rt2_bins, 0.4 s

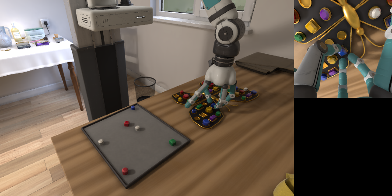R 632 140 29, 0 0 -100, 100 1 0, 23, tips 0 -20 146, 112 -36 130, 11 16 147, -12 16 147, -112 -36 130. Camera 931 -385 385, -70 50 -52, 59 81 -2

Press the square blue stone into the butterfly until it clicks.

0 125 127 137 128 128 128 242 128 135 128 128 128 128 123 122 128 133 123 127 128 128 128
